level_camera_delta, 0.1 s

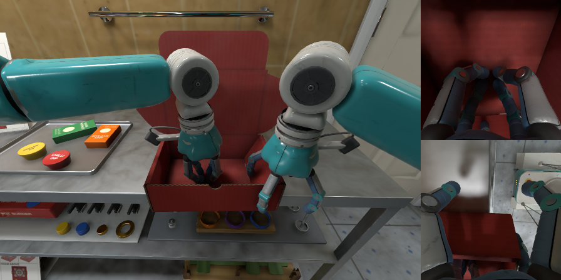R 130 268 226, 3 100 6, -70 7 -71, 95, tips 0 -57 123, 57 0 123, 0 52 124, -59 0 123. L -13 280 279, 8 100 6, -72 2 69, 14, tips 0 13 123, 12 0 123, 0 -14 124, -13 0 123. Base. Head 0 34. Camera 1056, 0 56 83, 100 0 0

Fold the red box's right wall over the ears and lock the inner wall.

R501502501499500500504t500500500i500500500m500504499r505500501 L497518497498500500504t500503502i532500507m500500501r500500500 B500500500
